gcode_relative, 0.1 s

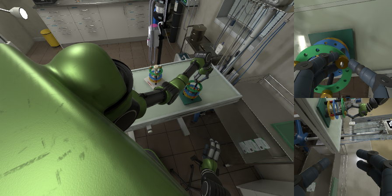R 408 -73 197, 90 40 -17, 16 7 99, 49, tips 0 -34 145, 12 33 146, -12 33 146. L 774 260 167, -1 1 -100, 82 -58 -2, 15, tips 0 17 145, 12 -15 146, -12 -15 146. Base. Head 52 57. Camera 77 55 812, 34 43 -84, 79 -62 0

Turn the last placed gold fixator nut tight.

T2 G91 G1 X-0.4 Y0.0 Z-0.1 A-0.2 B0.3 C-10.5 S0.2
